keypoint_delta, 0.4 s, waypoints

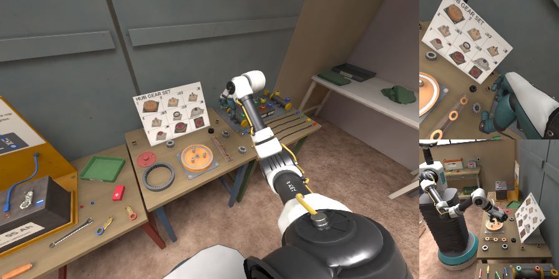R 92 455 621, 0 100 -1, -54 1 84, 31, tips 16 15 110, 16 77 108, 6 43 75, -10 40 66, -22 39 59. Base. Camera 662, 2 72 70, 100 -3 0

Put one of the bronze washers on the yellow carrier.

R474595520492501504507500502t500501498i500498500m500500499r500500501l501501500 B500500500
